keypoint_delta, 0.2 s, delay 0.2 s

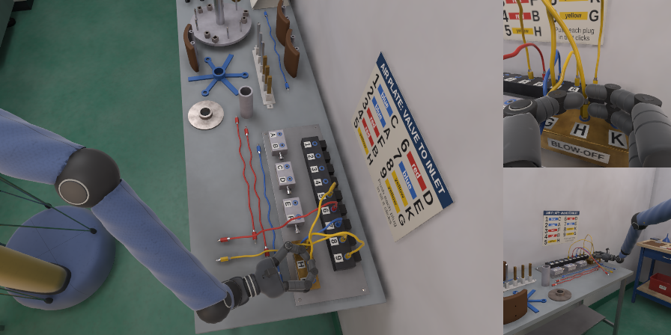R 165 962 197, 93 6 36, 36 1 -93, 2, tips 0 -16 158, 15 6 160, -15 12 160. Base. Camera 1041, -1 88 47, 100 1 0

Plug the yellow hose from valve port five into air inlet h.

R500503500501500496498500504t500507496i500493497m500494498 B500500500
